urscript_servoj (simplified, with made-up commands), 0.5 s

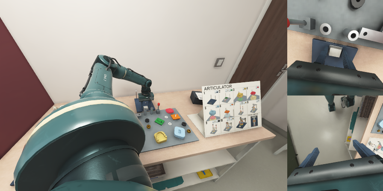R joints 137 37 -105 100 -51 98 -119, 389 -148 372, 0 0 -100, 0 100 0, 110. L joints -46 108 11 78 113 -58 61, 387 581 30, 0 0 -100, -94 33 0, 45. Torso joints 423. Base. Head 60 32. Camera 74 77 513, 42 73 -53, 86 -50 0
right: servoj([2.3857, 0.6385, -1.8276, 1.7376, -0.8975, 1.7159, -2.0785])
right: rq_move(0)
left: servoj([-0.8096, 1.8876, 0.1833, 1.3687, 1.9763, -1.0047, 1.0722])
left: rq_move(151)
set_torso([0.423])
set_base([0.000, 0.000, 0.0000])
set_head([1.0442, 0.5636])

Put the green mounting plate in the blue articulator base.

right: servoj([2.3861, 0.6392, -1.8276, 1.7385, -0.8974, 1.7159, -2.0782])
left: servoj([-0.6775, 1.8639, 0.1338, 1.4093, 1.9310, -1.0718, 1.0881])
set_head([1.0416, 0.5641])
